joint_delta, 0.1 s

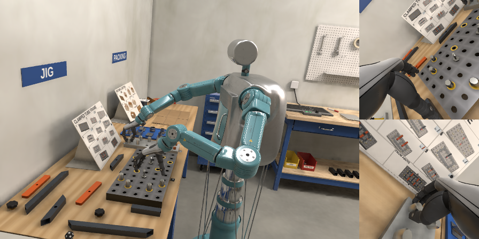R joints 70 33 -98 56 49 -37 60, 624 -302 47, 0 0 -100, 99 -17 0, 19, tips 15 28 125, 24 61 126, 7 62 126. L joints 24 56 -26 113 51 -65 16, 462 300 168, 0 0 -100, -94 34 0, 96, tips 15 12 123, 21 -106 124, 4 -106 125. Torso joints 429. Base. Camera 442 1331 733, -8 -95 -30, -99 5 10

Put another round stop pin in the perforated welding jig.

R500500500500500500500483t501513497i499497499m499495498 B500500500
